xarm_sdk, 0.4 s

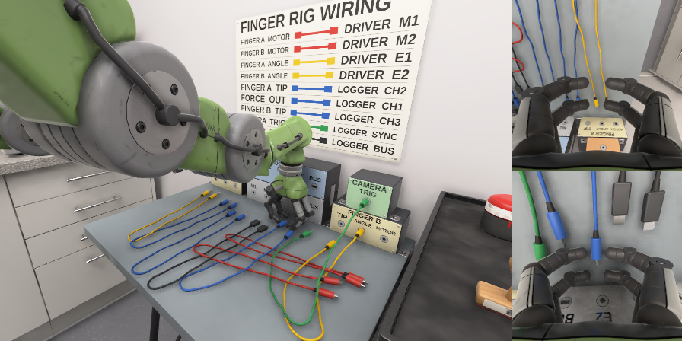R 630 -63 -1, 0 0 -100, 4 100 0, 21, tips 19 -19 131, 18 18 130, -18 17 130, -18 -17 131. L 473 217 132, 0 0 -100, 0 100 0, 20, tips 18 18 131, 18 -18 131, -18 -18 131, -18 18 131. Base. Camera 86 -402 370, 73 61 -32, 65 -76 1
right.set_servo_cartesian([630.0, -63.2, -1.4, 179.7, -0.1, 177.5])
right.set_gripper_position(143)
right.move_thumb(18.9, -18.8, 130.9)
right.move_index(18.4, 18.4, 130.4)
right.move_middle(-18.4, 17.3, 130.2)
right.move_ring(-18.4, -17.4, 130.7)
left.set_servo_cartesian([472.9, 216.7, 131.9, -179.7, 0.2, 180.0])
left.set_gripper_position(138)
left.move_thumb(18.4, 18.4, 130.9)
left.move_index(18.4, -18.1, 130.7)
left.move_middle(-18.4, -18.1, 130.7)
left.move_ring(-18.4, 18.1, 130.7)
base.move(0.0, 0.0, 0.0)

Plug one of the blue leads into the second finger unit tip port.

right.set_servo_cartesian([623.5, -62.7, 9.0, 179.7, -0.1, 177.5])
right.set_gripper_position(139)
right.move_thumb(18.9, -18.6, 130.8)
right.move_index(18.4, 18.2, 130.5)
right.move_middle(-18.4, 17.6, 130.1)
right.move_ring(-18.4, -17.6, 130.6)
left.set_servo_cartesian([472.9, 216.7, 131.9, -179.8, 0.2, 180.0])
left.set_gripper_position(139)
left.move_thumb(18.4, 18.3, 131.0)
left.move_index(18.4, -17.6, 130.6)
left.move_middle(-18.4, -17.6, 130.6)
left.move_ring(-18.4, 17.6, 130.6)
base.move(0.1, 0.0, 0.0)
